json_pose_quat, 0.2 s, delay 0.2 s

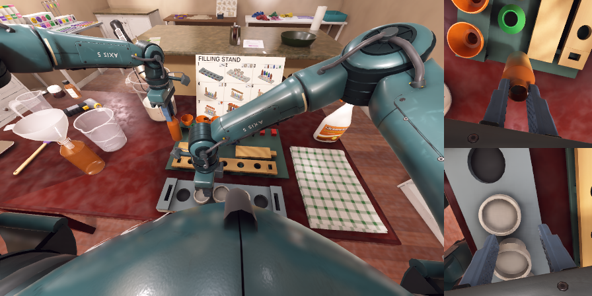R 320 68 73, 0 1 -100, 100 0 0, 51. L 550 245 161, 1 -1 -100, -100 0 -1, 22. Base. Head 5 50. Camera 106 7 516, 64 6 -76, 9 -100 0
{"right": {"position": [0.320, 0.068, 0.073], "rotation": [0.004, -0.706, -0.708, -0.001], "gripper": 0.051}, "left": {"position": [0.550, 0.245, 0.161], "rotation": [0.001, 0.707, -0.707, 0.006], "gripper": 0.022}, "base": [0.000, 0.000, 0.000], "head": [0.087, 0.868]}

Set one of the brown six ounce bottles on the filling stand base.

{"right": {"position": [0.387, 0.005, 0.096], "rotation": [0.004, -0.706, -0.709, 0.000], "gripper": 0.034}, "left": {"position": [0.457, 0.260, 0.170], "rotation": [0.004, 0.707, -0.707, 0.004], "gripper": 0.018}}
